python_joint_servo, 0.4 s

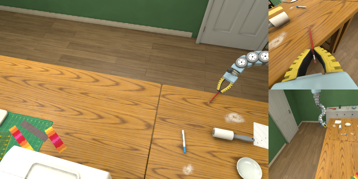R joints 34 -7 -24 28 11 -28 89, 576 77 7, 69 45 -57, 54 -84 0, 4. Torso joints 439. Base. Camera 1296 720 1107, -12 -57 -81, -98 21 0
arm.servo_j([0.595, -0.121, -0.423, 0.497, 0.195, -0.484, 1.561])
arm.gripper.move(0.004)
torso.move(0.439)
base.move(0.000, 0.000, 0.000)

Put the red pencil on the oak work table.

arm.servo_j([0.551, -0.121, -0.443, 0.514, 0.159, -0.495, 1.583])
arm.gripper.move(0.000)
